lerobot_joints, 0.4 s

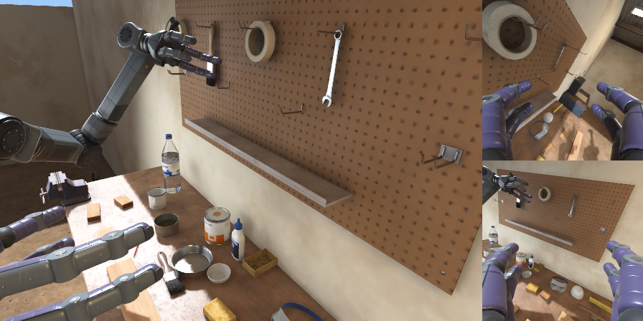R joints 20 18 10 119 -91 78 -142, 566 -93 606, 40 91 -7, 89 -37 25, 151, tips 22 -87 176, 22 87 176, -22 87 176, -22 -87 176. L joints -13 57 68 108 -76 72 -88, 505 515 740, 93 -35 -15, -25 -87 43, 115, tips 22 70 176, 22 -65 176, -22 -65 176, -22 65 176. Torso joints 853. Camera 778 -335 834, -17 90 -41, 98 19 2
{"right_j1.pos": 19.8, "right_j2.pos": 18.2, "right_j3.pos": 10.0, "right_j4.pos": 118.6, "right_j5.pos": -90.5, "right_j6.pos": 77.9, "right_j7.pos": -141.6, "right_grip.pos": 100, "right_thumb_x.pos": 22.1, "right_thumb_y.pos": -87.4, "right_thumb_z.pos": 176.0, "right_index_x.pos": 22.1, "right_index_y.pos": 87.2, "right_index_z.pos": 176.1, "right_middle_x.pos": -22.1, "right_middle_y.pos": 87.2, "right_middle_z.pos": 176.1, "right_ring_x.pos": -22.1, "right_ring_y.pos": -87.2, "right_ring_z.pos": 176.1, "left_j1.pos": -12.8, "left_j2.pos": 57.4, "left_j3.pos": 68.1, "left_j4.pos": 108.4, "left_j5.pos": -75.6, "left_j6.pos": 71.8, "left_j7.pos": -88.1, "left_grip.pos": 76, "left_thumb_x.pos": 22.1, "left_thumb_y.pos": 69.7, "left_thumb_z.pos": 176.3, "left_index_x.pos": 22.1, "left_index_y.pos": -64.8, "left_index_z.pos": 176.1, "left_middle_x.pos": -22.1, "left_middle_y.pos": -64.8, "left_middle_z.pos": 176.1, "left_ring_x.pos": -22.1, "left_ring_y.pos": 64.8, "left_ring_z.pos": 176.1, "t1.pos": 852.9}

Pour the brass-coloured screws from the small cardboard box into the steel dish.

{"right_j1.pos": 19.8, "right_j2.pos": 18.2, "right_j3.pos": 10.0, "right_j4.pos": 118.6, "right_j5.pos": -90.5, "right_j6.pos": 77.9, "right_j7.pos": -141.6, "right_grip.pos": 100, "right_thumb_x.pos": 22.1, "right_thumb_y.pos": -87.4, "right_thumb_z.pos": 176.0, "right_index_x.pos": 22.1, "right_index_y.pos": 87.2, "right_index_z.pos": 176.1, "right_middle_x.pos": -22.1, "right_middle_y.pos": 87.2, "right_middle_z.pos": 176.1, "right_ring_x.pos": -22.1, "right_ring_y.pos": -87.2, "right_ring_z.pos": 176.1, "left_j1.pos": -15.4, "left_j2.pos": 52.2, "left_j3.pos": 58.0, "left_j4.pos": 117.1, "left_j5.pos": -77.6, "left_j6.pos": 62.3, "left_j7.pos": -83.3, "left_grip.pos": 57, "left_thumb_x.pos": 22.1, "left_thumb_y.pos": 56.6, "left_thumb_z.pos": 176.2, "left_index_x.pos": 22.1, "left_index_y.pos": -46.2, "left_index_z.pos": 176.1, "left_middle_x.pos": -22.1, "left_middle_y.pos": -46.2, "left_middle_z.pos": 176.1, "left_ring_x.pos": -22.1, "left_ring_y.pos": 46.2, "left_ring_z.pos": 176.1, "t1.pos": 852.6}
